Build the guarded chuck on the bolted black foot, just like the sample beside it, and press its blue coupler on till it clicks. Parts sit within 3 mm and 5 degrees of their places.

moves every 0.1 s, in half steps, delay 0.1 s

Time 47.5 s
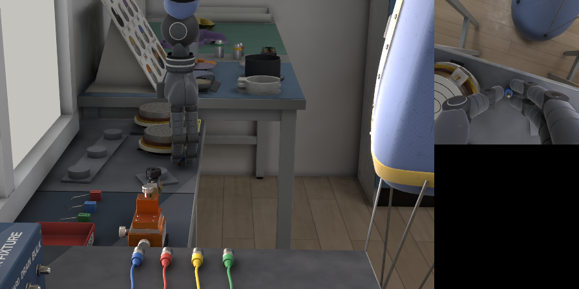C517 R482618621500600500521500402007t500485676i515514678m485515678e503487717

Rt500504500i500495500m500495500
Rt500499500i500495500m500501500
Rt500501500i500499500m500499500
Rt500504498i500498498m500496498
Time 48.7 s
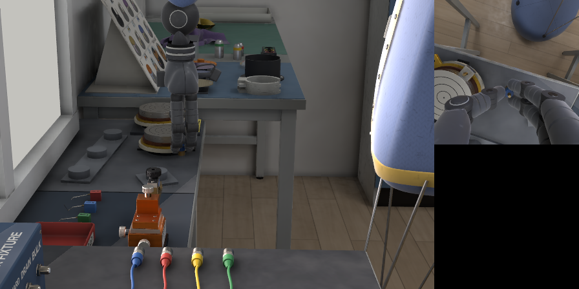C517 R482610621500600500521500402003t500487676i515511678m485513678e505482717

R500488498
Ri500497499m500496499
hold
hold
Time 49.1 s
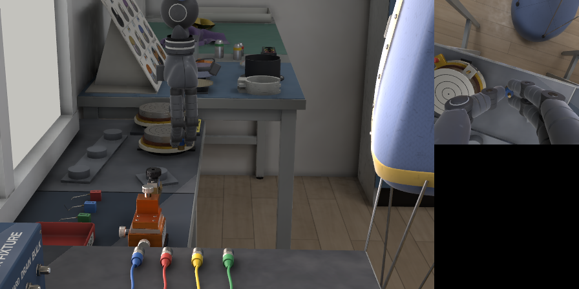C517 R482609621500600500522500402003t500487676i515511678m485513678e506480717

R504492511500486500500t500505498
R506486525500468500500
R509478544500446500500m500495498
R509474556500428498500e548480551
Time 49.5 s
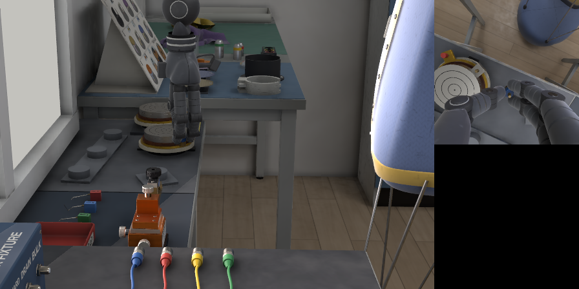C517 R483606627500600500543500410002t500487676i515510678m485513678e510479722

R510474562498420498500e556480554
R511478559498422500500e556486552
R509494546500440500500
R506504527502462500500
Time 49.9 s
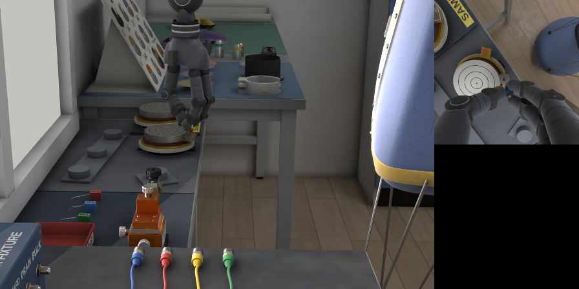C517 R484603639500600499583500444002t500487676i515510678m485513678e521475732

R502506511502482500500
hold
hold
hold
R500498500499500496500
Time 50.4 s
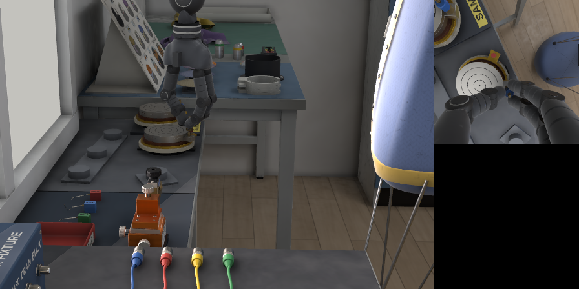C517 R485604641500600500587500451002t500487676i515510678m485513678e522476733

R498500500497500493500
R498500500495500493500
R500500500495500493500
R500500500
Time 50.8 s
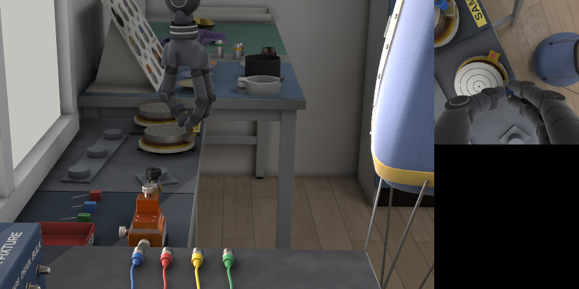C517 R484604641504600497587495451002t500487676i515510678m485513678e522478735

R500502498
R500504498
R502506498
R502508498
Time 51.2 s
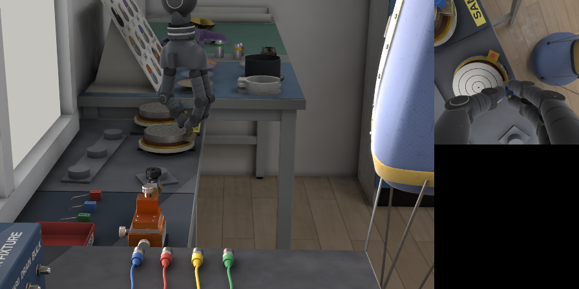C517 R484606641506600497587493451002t500487676i515510678m485513678e522479735

R502508498
hold
hold
hold
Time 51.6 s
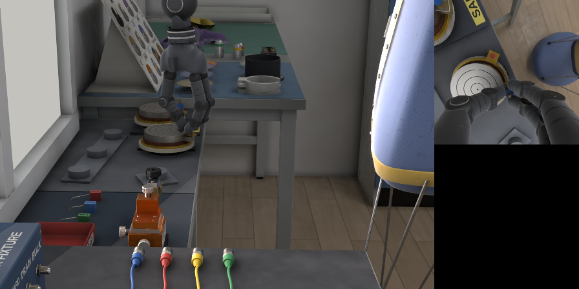C517 R484607641506600497587493451002t500487676i515510678m485513678e521480735

Rt500502499i500499499m500498499
Rt500501500i500499500m500499500
Rt500498500i500502500m500502500
Rt500497500i500503500m500503500
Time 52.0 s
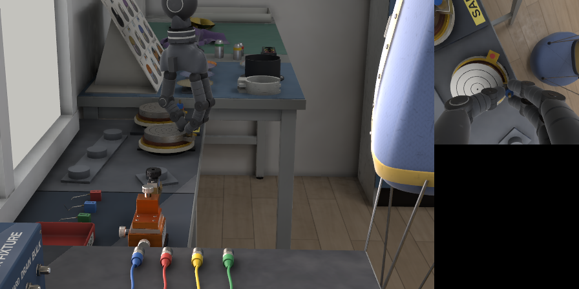C517 R484607641506600497587493451004t500486677i515511678m485514678e522480735

Rt500496500i500504500m500504500
Rt500492500i500510500m500508500
hold
Ri500506500m500504500
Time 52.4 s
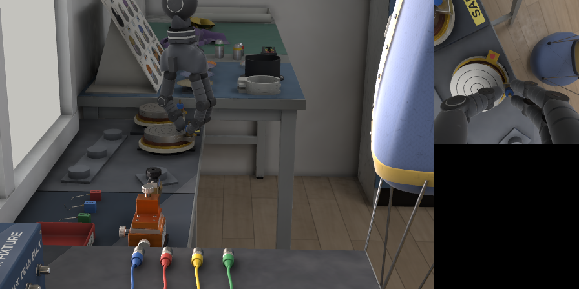C517 R484607641506600497587493451019t500479677i515519678m485521678e522480735

hold
hold
R500496498500500498500t500493500i500508500m500507500
R496490497497500495500
R494486499495500495500t500493500i500507500m500507500
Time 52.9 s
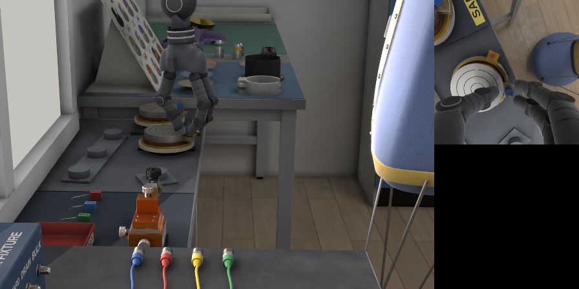C517 R484606641507600496587492451032t500472677i515526678m485526678e522480735

R491484503493500493500t500492500i500508500m500508500
R489484508491500490500t500493500i500507500m500507500
R485486516491500490500t500490500i500510500m500510500e517506519
R482490521491502490500t500494500i500506500m500506500e517506519
